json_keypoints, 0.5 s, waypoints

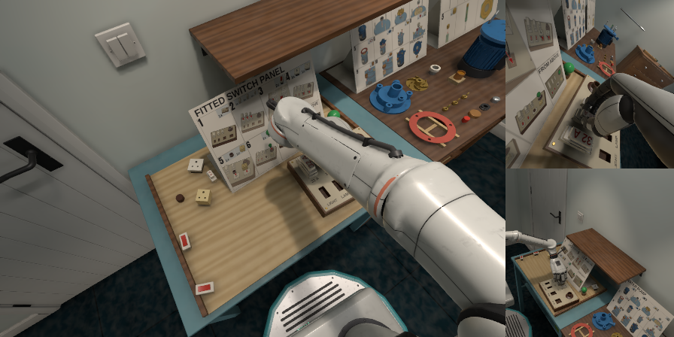R 552 -187 94, 3 -4 -100, 0 -100 4, 11, tips 20 51 176, 33 84 178, 8 84 177, -15 61 80, -31 60 73. Base. Camera 262 146 701, 49 -17 -85, -46 -89 -9
{"arm": {"points": [548.8, -182.8, 214.3, 552.4, -171.7, 93.9, 552.5, -203.2, 95.1], "thumb": [20.3, 50.8, 176.4], "index": [33.3, 83.6, 177.9], "middle": [8.4, 83.6, 177.0], "ring": [-14.7, 61.0, 79.6], "little": [-31.3, 59.8, 72.6]}, "base": [0.0, 0.0, 0.000]}

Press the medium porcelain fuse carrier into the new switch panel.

{"arm": {"points": [548.8, -182.8, 212.9, 551.7, -176.7, 92.6, 551.8, -197.1, 93.3], "thumb": [22.4, 67.9, 170.9], "index": [32.3, 75.7, 175.0], "middle": [8.1, 76.1, 174.0], "ring": [-15.0, 61.5, 79.2], "little": [-30.7, 59.7, 72.6]}, "base": [0.2, -0.2, 0.000]}
